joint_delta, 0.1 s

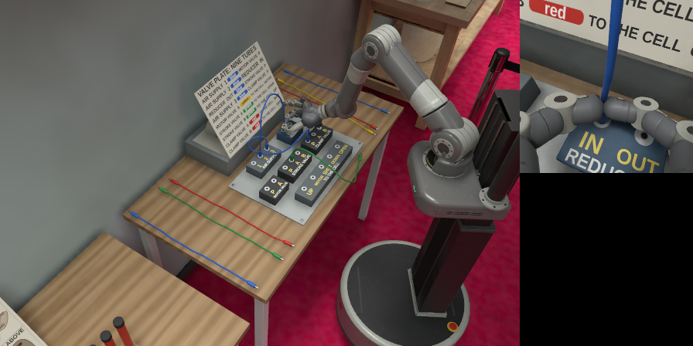R joints 44 55 -6 111 118 61 -90, 603 -402 929, 85 -15 -51, -18 -98 0, 0, tips 0 -15 158, 30 101 173, 0 7 161, -30 106 172. Torso joints 862. Base. Camera 625 1178 2344, 3 -67 -74, -100 -6 0

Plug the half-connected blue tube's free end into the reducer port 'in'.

R499502500499501500498515t500493499i500522485m500512499r500517487 B500500500
